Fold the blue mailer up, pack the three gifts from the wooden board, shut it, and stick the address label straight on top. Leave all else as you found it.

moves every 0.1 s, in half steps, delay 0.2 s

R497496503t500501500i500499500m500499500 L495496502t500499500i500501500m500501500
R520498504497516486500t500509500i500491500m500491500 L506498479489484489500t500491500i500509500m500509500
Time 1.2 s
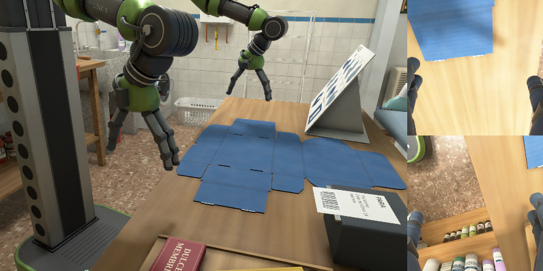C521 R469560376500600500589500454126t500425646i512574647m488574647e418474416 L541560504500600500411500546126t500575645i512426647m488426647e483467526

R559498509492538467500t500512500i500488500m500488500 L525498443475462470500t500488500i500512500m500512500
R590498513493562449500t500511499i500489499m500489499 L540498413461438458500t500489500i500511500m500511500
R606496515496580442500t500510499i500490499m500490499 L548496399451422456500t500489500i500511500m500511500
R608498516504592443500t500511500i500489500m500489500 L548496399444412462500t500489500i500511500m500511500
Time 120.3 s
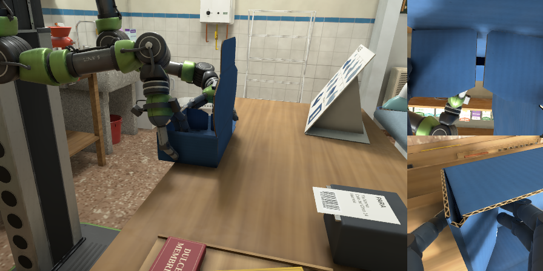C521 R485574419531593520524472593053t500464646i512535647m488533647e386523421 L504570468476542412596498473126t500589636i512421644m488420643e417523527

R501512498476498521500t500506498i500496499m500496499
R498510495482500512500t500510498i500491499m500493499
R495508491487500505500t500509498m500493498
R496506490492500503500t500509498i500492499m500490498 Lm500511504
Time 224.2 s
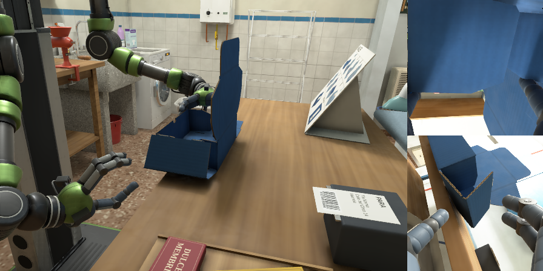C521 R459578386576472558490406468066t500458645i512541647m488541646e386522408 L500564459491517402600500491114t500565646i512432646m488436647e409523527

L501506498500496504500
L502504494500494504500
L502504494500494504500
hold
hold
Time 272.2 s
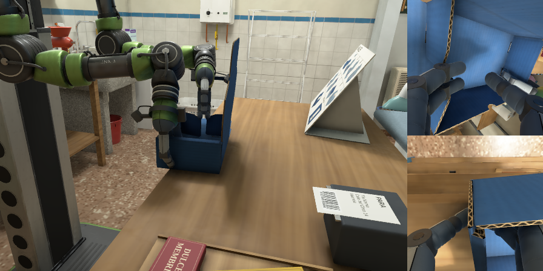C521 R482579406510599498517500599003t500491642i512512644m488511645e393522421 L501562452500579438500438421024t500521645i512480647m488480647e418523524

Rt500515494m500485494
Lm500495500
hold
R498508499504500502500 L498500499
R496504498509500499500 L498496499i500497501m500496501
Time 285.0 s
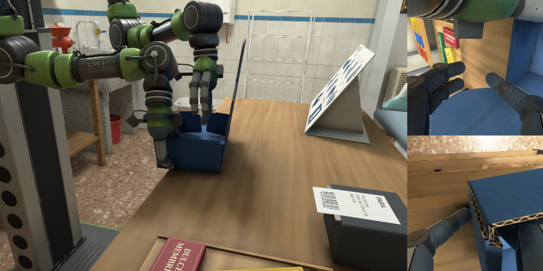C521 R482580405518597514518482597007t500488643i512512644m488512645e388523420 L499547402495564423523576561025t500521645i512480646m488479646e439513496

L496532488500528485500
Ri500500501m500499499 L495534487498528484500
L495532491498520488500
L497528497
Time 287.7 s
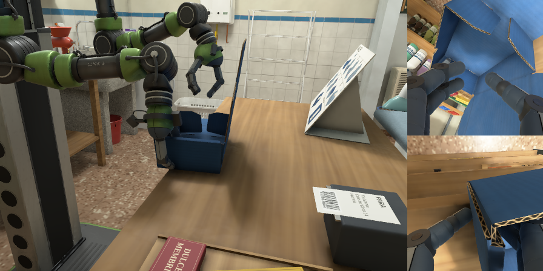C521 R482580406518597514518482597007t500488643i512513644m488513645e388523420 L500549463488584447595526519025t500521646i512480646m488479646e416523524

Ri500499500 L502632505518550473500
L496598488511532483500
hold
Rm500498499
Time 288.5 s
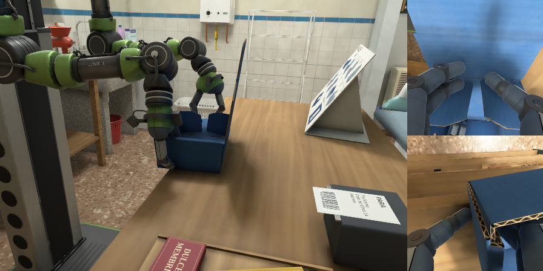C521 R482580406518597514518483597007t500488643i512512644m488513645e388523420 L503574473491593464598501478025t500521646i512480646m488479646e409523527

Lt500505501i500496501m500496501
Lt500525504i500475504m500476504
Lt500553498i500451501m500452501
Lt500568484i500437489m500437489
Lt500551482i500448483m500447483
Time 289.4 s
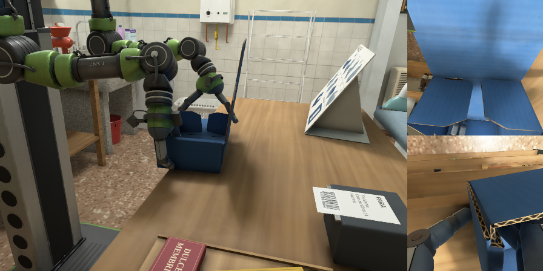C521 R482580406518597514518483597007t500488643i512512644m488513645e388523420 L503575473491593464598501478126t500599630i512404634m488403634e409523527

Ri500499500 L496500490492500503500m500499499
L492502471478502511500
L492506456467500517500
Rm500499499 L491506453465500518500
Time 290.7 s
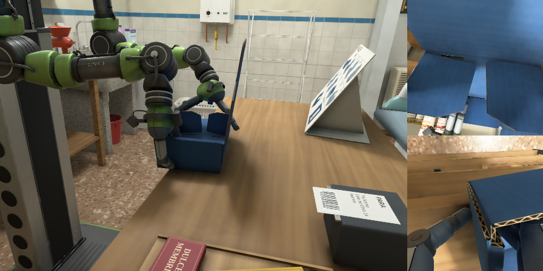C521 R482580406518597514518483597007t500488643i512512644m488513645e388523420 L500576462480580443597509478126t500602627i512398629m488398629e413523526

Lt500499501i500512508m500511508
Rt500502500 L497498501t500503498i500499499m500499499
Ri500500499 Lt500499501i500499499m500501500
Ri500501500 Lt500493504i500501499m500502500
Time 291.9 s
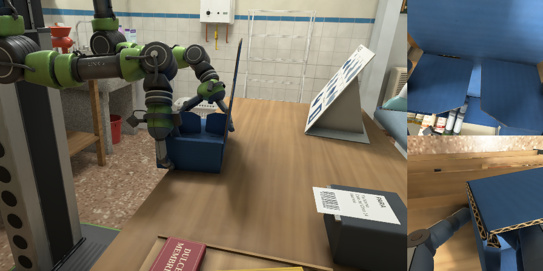C521 R482580406518597514518483597007t500488644i512512644m488513645e388523420 L501575462480580443597508478126t500588637i512420642m488412638e413523526

Lt500482508i500510503m500519508
Li500509503m500519508
Ri500499500 Lt500481508i500510504m500523509
Rt500504498 Li500508504m500524510
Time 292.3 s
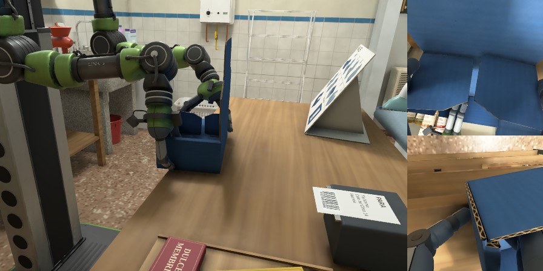C521 R482580405518597514518483597007t500488644i512511644m488513644e388523420 L501575462480580443597508478126t500583639i512428645m488415640e413523526

hold
Ri500498499 Li500504501m500526510
Lt500484507m500527510
Rt500497502i500505503m500504502 Li500502500
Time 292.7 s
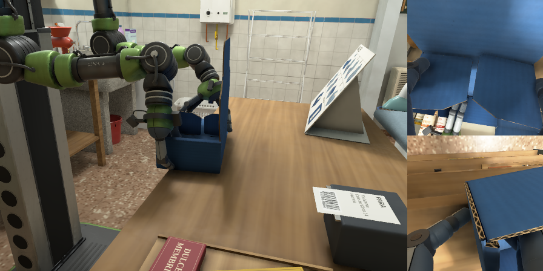C521 R482580405518597514518483597007t500487643i512511644m488512644e388523420 L501575462480580443597508478126t500581640i512437649m488415640e413523526

Rt500505499i500499501m500498500
Rt500514494i500491497m500490497 Lt500483507i500502501m500529510
Rt500521489i500484493m500483493
R499500502493498501500m500487494
R500498504482492508500t500520490i500487495m500487495
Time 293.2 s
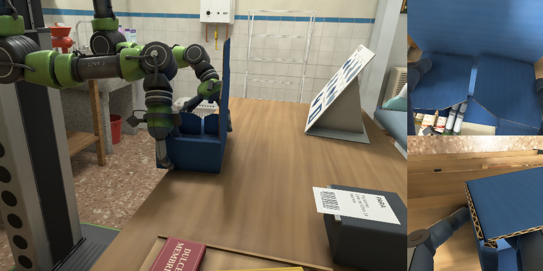C521 R482580405518597514518483597006t500487644i512510645m488512645e388523420 L501575462481580443597508478126t500582641i512439649m488415640e413523526

R501500507471490514500 Lm500530511
R501506507464494513500t500520490m500487495
R501508507468498511500m500488495
hold
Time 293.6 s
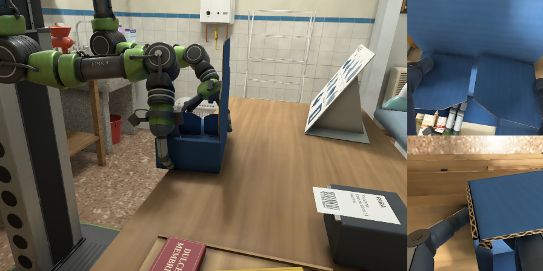C521 R482580405514599506515492599004t500489643i512509644m488509644e390523420 L501575462481580443597508478126t500582641i512441650m488415640e413523526

Rt500522488i500488495m500490496
hold
L495504496499500502500
Lt500484506m500531510
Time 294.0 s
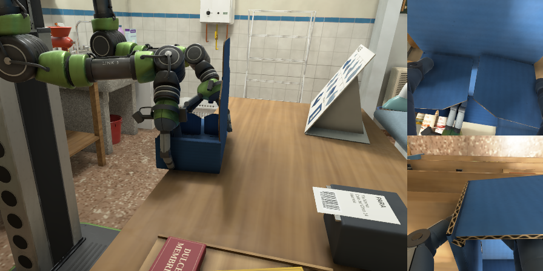C521 R482580406509599492515506599003t500488644i512508644m488508643e393522421 L501575462480580443597508478126t500582641i512441650m488416641e413523526

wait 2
R497504501
Rt500517492i500492497m500493498
Rt500506497i500497499m500498499 L497504497
Rt500499500i500501500m500501500
Rt500498500i500502500m500502500 Lm500532510
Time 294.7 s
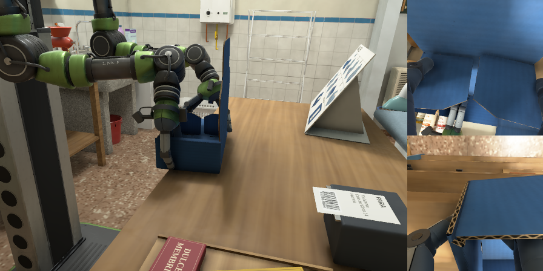C521 R482580406509599492515506599004t500487644i512508644m488508644e393522421 L501575462480579442597508477126t500582640i512441650m488416641e413523526

R498502499t500498500i500504500m500503500
R498502499t500498500i500505501m500504500
Rt500501499i500505501 Lt500475508i500509500m500524505
Ri500505502m500502500 Lt500485504i500505500m500505500
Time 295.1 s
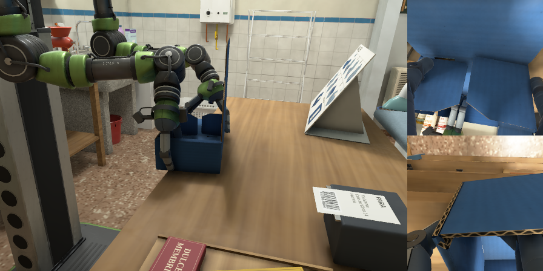C521 R482580406509599492514507599011t500482645i512509643m488511644e393522421 L501576462479579442597508477117t500572645i512441650m488434648e413523526

Rt500501499i500505502 Lt500494501i500500498m500497498
Ri500505502 Lt500501499i500495498m500494498
Rt500502499i500506502 Lt500504498i500495498m500495498
Ri500506503 Li500496499m500496499
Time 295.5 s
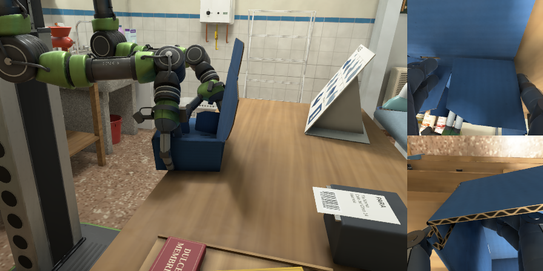C521 R482580406509599492514506599014t500481644i512511643m488514644e393522421 L501576462480579442597509478097t500559649i512445649m488445649e413523526

Rm500499500 Lt500503499i500497499m500497499
Rt500502499i500506503 Lt500512498i500485498m500485498
Lt500513498
Rt500502499i500507503 L499498508500496500500t500509499
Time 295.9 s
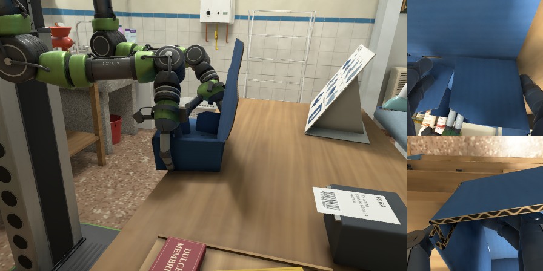C521 R482580406509599492514506599014t500482644i512512643m488514644e393522421 L500576462480579442597509478106t500563647i512440648m488440648e413523526

L501498520500488500500t500502500i500498500m500498500
R497500501t500502500m500498500 L499496539500482500500t500498500i500502500m500502500
R497498501503500499500t500498501i500511505m500504502 L497492561500478500500i500502500m500502500
R497494501505500498500t500496502i500503504m500505503 L480470576501482498500t500492500i500509500m500509500
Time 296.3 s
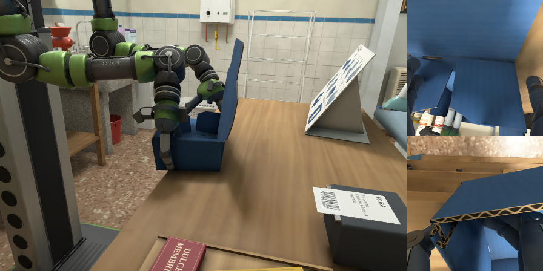C521 R482580406509599492514506599014t500482644i512512643m488514644e393522421 L501576464482579442598509482126t500574646i512427646m488427646e412523526

R498494499507500499500i500501503m500505502 L452442580t500489500i500512500m500512500
R496494498509500499500i500498501 L436408556500488506500t500489500i500512500m500512500
R497496497507500499500t500506498i500498499m500495498 L432386520499480519500t500490500i500511500m500511500
R499496497505500498500t500516494i500491496m500487496 L447382472499470530500t500489500i500512500m500512500
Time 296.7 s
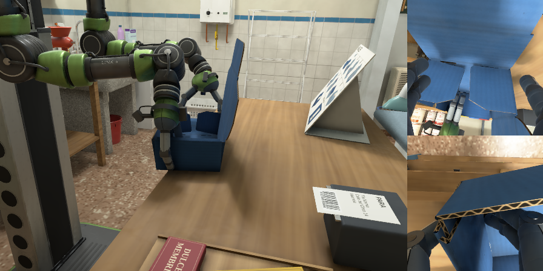C521 R482579406510599496514503599021t500479645i512514646m488519647e393522421 L496569477488579440599508492108t500564646i512438647m488439647e403523529

Rt500524489i500484492m500481493 L467394428498464536500t500489500i500512500m500512500
R498498499505500498500i500484493 L494422394497460540500t500490500i500512500m500512500
R498496499509502495500t500515493i500485494m500484494 L518454371496458542500t500490500i500512500m500512500
R496494500516504493500 L533480362497458544500t500489500i500512500m500512500
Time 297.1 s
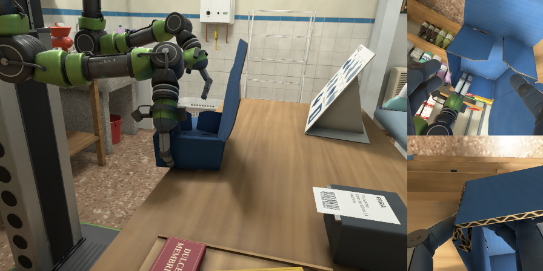C521 R482579406510599499514500599004t500489642i512509644m488511644e392522421 L488550471486576437596525510082t500551646i512452647m488452647e397522531

R493492501522508494500 L539490356497460544500t500489500i500512500m500512500
R490490503524510495500t500516493m500484493 L539494356497460544500t500489500i500512500m500512500
R488492504521512496500m500484492 L537496355497460544500t500488500i500512500m500512500
R490494504514510497500 L528498358497462544500t500487500i500512500m500512500
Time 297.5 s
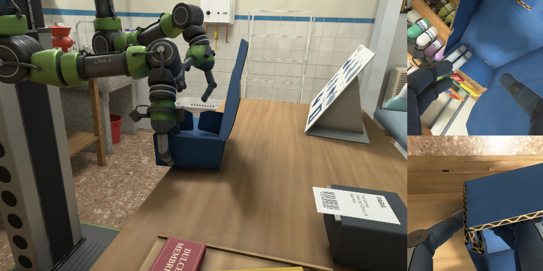C521 R481578406514599508517489598004t500489642i512508644m488511645e390523420 L494546446483571432581550532055t500538646i512466647m488466647e415523523

R491496505507508499500 L516498392499472534500t500488500i500505500m500505500
Rt500515494i500484493m500483492 L504498441t500494500i500505500m500505500
L499498480500494506500t500497498i500503499m500503499
Lt500494497i500507498m500507498
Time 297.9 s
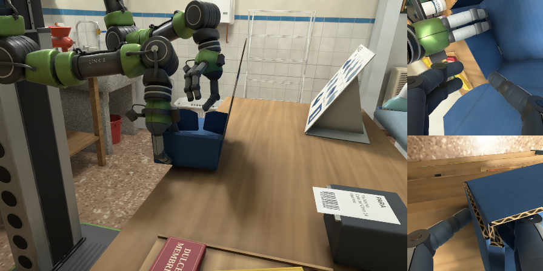C521 R480577407516598515522481596003t500489642i512509645m488511645e389523420 L498546423481566427558567546029t500523646i512477647m488478647e432518509

Lt500499500i500501500m500501500
Ri500484492m500482491
hold
hold
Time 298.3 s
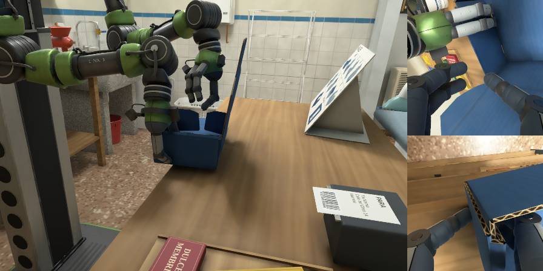C521 R480577407516598515523481596003t500489642i512509645m488511646e389523420 L498545422481566427557568547021t500520645i512482646m488482646e433518507

hold
R497496501
hold
hold
R497498501t500514494i500483491m500481490
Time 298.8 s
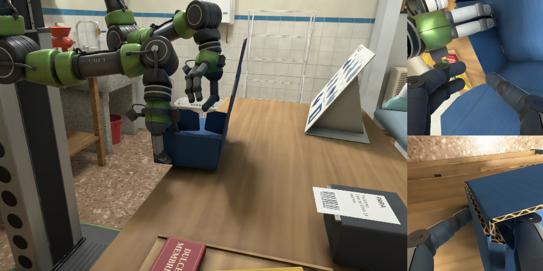C521 R480577407516598515523481596003t500489642i512509645m488511646e389523420 L498546422481566427557568547024t500521646i512480647m488481647e433518507

hold
hold
R497502501 L499500470501494503500
R497506501 L502502438501488507500
R497510501 L501504414500482511500
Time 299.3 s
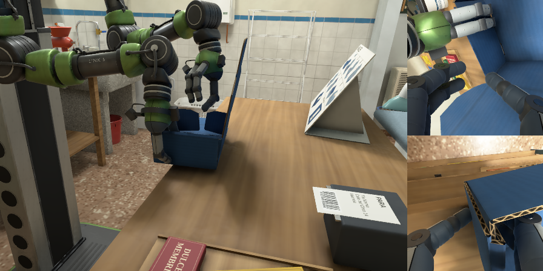C521 R480577407516598515523481596003t500489642i512509645m488511645e389523420 L498546422481566427557568547024t500521646i512480647m488481647e433518507

R497510501 L499512411500482511500
L494530420498482510500
Rt500513494m500481489 L490544435498482510500
R499498502 L490536461
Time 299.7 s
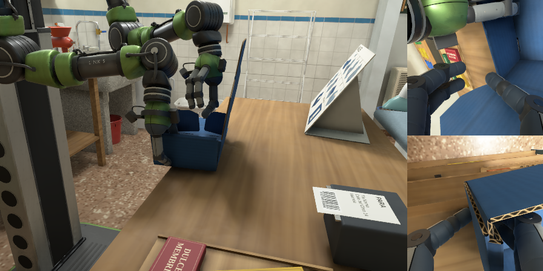C521 R480578407516598515523481596003t500489642i512509645m488511645e388523420 L499547409484565426549571551024t500521646i512480647m488480647e437515500

L493518484
R499498502 L496504498500498500500
L497500503
hold
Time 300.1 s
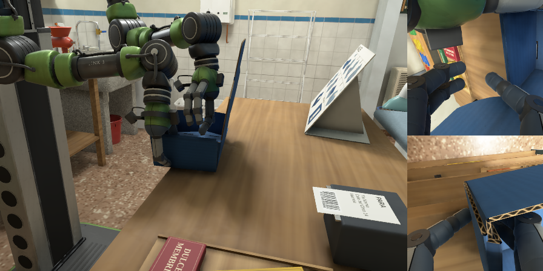C521 R480579407516597515523481596003t500489642i512508645m488510645e388523420 L498553400487564424541573554024t500521646i512480647m488480647e438513496

L499498502
hold
Rt500513495m500481489 L497504503
L495512507499500502500
L493520506499502502500
L495520507
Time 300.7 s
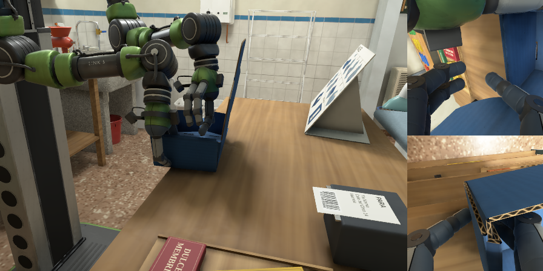C521 R480579407516598515523481596003t500489642i512508645m488510645e388523420 L498553401487564424541573555024t500521646i512480647m488480647e438513496

L498520504
L498520504
L498518504
Lt500504501
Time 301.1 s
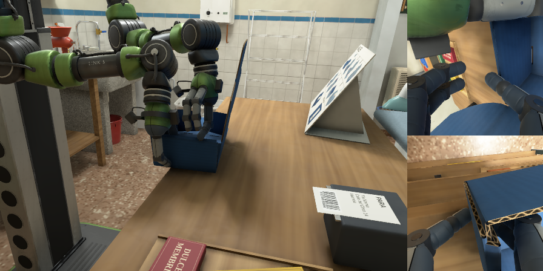C521 R480579407516598515523481596003t500489643i512508645m488510645e388523420 L497557401486564424541573554023t500520645i512480647m488480647e438513497

Lt500507502
Lt500510503
Lt500511503
Lt500513503
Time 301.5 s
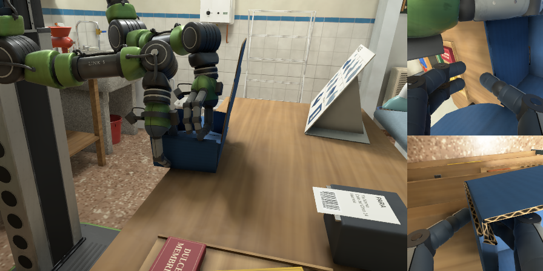C521 R480579407516598515523481596004t500488643i512508645m488510645e388523420 L497558402486564424541573554017t500514643i512480647m488480647e438513497

L497494501t500514504
L497472503t500515504
L500466517493492508500t500519503i500496500m500496500
L502478544482480523500t500516501
